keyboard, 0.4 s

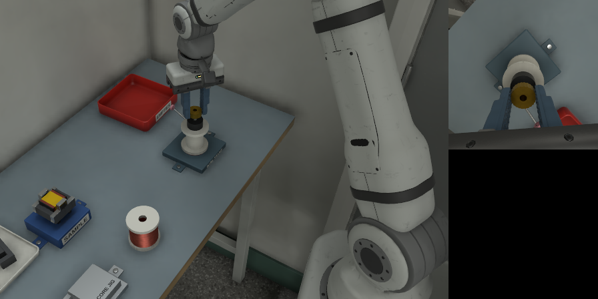R -26 696 833, 1 100 0, -91 1 -41, 29. Base. Camera 821, 4 70 72, 100 -5 0

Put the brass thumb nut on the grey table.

> d1 r16 x29
